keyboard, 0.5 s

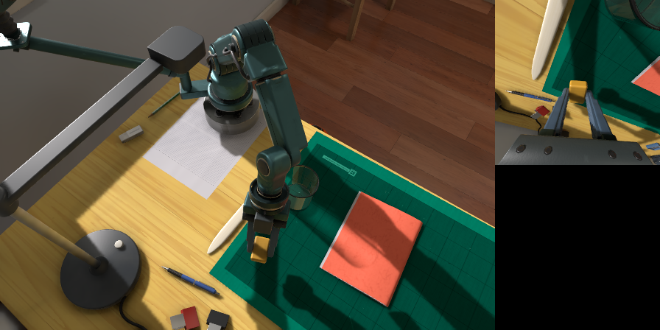R 11 729 214, -9 94 -33, 97 1 -22, 32. Camera 791, -2 87 49, 100 2 0

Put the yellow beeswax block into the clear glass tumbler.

> d44 r57 w67 i10 q14 x3
